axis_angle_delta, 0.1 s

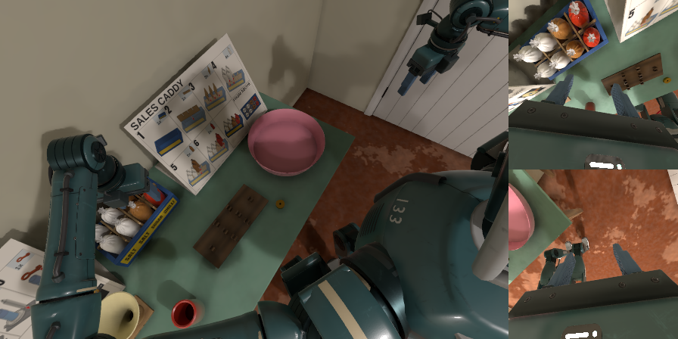R 366 -333 231, 1 0 -100, 0 -100 0, 70. L 438 436 224, 0 0 -100, -29 -96 0, 70. Base. Camera 121 276 762, 41 -18 -89, -49 -87 -5

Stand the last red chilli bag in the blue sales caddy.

done
